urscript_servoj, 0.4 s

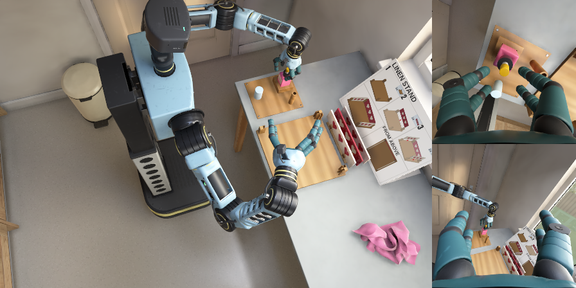R joints 16 52 53 117 -54 89 -131, 347 -335 537, 54 84 -7, 78 -47 41, 112, tips 19 -66 131, 19 66 131, -19 66 131, -19 -66 131. L joints 74 9 -71 60 -111 99 -20, 554 57 142, -5 4 -100, 38 -92 -6, 45, tips 19 31 131, 19 -31 131, -19 -30 131, -19 30 131. Torso joints 741. Base. Camera -4 -662 1475, 12 34 -93, 95 -31 1
servoj([0.2810, 0.9057, 0.9218, 2.0355, -0.9496, 1.5556, -2.2937]) # right
rq_move(0) # right
set_thumb([0.019, -0.066, 0.131]) # right
set_index([0.019, 0.066, 0.131]) # right
set_middle([-0.019, 0.066, 0.131]) # right
set_ring([-0.019, -0.066, 0.131]) # right
servoj([1.2983, 0.1615, -1.2471, 1.0459, -1.9338, 1.7320, -0.3528]) # left
rq_move(153) # left
set_thumb([0.019, 0.031, 0.131]) # left
set_index([0.019, -0.031, 0.131]) # left
set_middle([-0.019, -0.030, 0.131]) # left
set_ring([-0.019, 0.030, 0.131]) # left
set_torso([0.741])
set_base([0.000, 0.000, 0.0000])

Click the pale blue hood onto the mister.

servoj([0.2810, 0.9056, 0.9223, 2.0366, -0.9496, 1.5555, -2.2929]) # right
servoj([1.2370, 0.3528, -1.2569, 1.4265, -1.9601, 1.6680, -0.4158]) # left
rq_move(152) # left
set_thumb([0.019, 0.030, 0.131]) # left
set_middle([-0.019, -0.031, 0.131]) # left
set_base([0.000, 0.000, -0.0001])
